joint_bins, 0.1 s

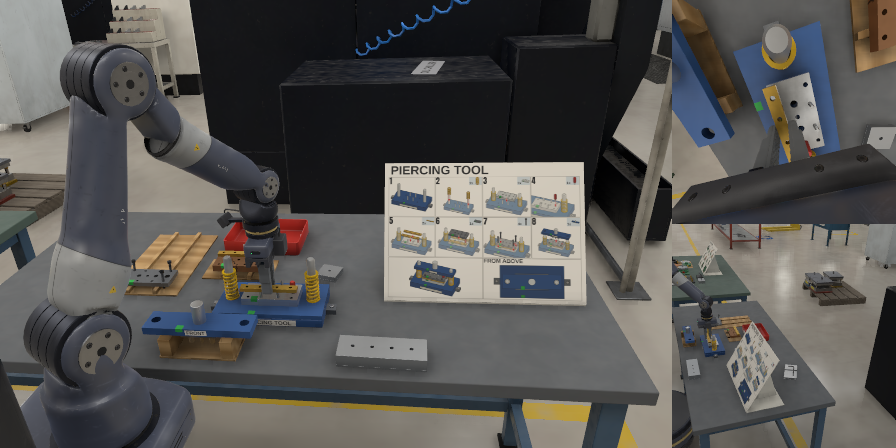R joints 29 26 102 0 52 -120, 394 -184 77, 0 -1 -100, 100 2 0, 15. Torso joints 487. Base. Camera -494 -471 650, 89 14 -43, 13 -99 -4

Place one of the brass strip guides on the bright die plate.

128 129 128 128 127 128 0 128 128 128 128
